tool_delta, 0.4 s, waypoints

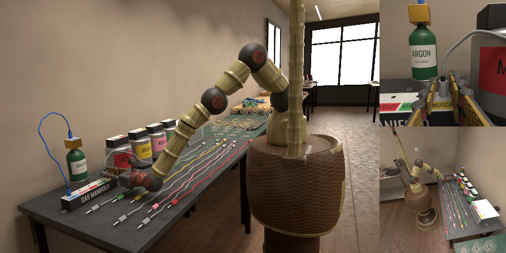R -416 429 1094, -86 1 50, 50 -1 86, 24. Base. Camera 1265, -1 21 98, 100 6 0

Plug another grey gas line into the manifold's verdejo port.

R501501500500500500499 B500500500
